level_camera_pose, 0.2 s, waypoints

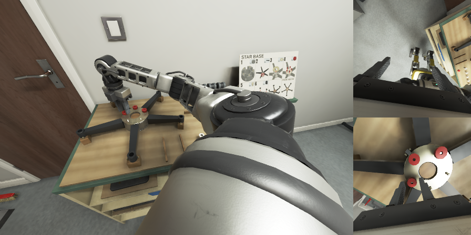R -256 356 450, 0 100 0, 91 0 -41, 36. L -338 -35 -159, 0 100 0, 50 0 87, 110. Base. Head -60 42. Camera 451, 0 67 74, 100 0 0
R436589363500600500591500459036 L415491210500600500550500587110 B500500500 E500500

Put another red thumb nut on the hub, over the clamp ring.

R444584359500600496598500480036
